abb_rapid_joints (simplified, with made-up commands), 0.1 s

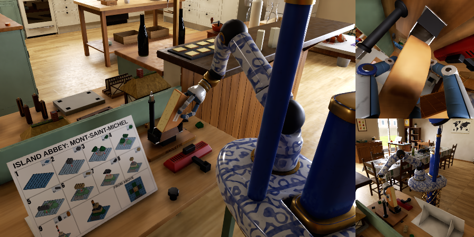R joints -13 50 -21 96 68 82 110, 497 183 948, -22 79 -57, -92 -36 -14, 45, tips 0 -47 147, 20 12 145, -18 13 145. Torso joints 575. Base. Camera -546 583 1573, 81 -30 -51, -34 -94 2
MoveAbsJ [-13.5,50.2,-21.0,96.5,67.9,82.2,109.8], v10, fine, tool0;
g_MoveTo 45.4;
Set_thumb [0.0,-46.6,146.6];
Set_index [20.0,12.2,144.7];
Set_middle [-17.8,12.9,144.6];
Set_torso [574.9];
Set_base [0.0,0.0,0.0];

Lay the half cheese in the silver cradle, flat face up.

MoveAbsJ [-13.9,54.0,-21.3,90.3,66.1,84.5,117.5], v300, fine, tool0;
g_MoveTo 30.3;
Set_thumb [0.0,-19.2,139.5];
Set_index [17.2,-3.5,139.9];
Set_middle [-17.9,-3.9,140.5];
Set_base [0.1,0.0,0.0];
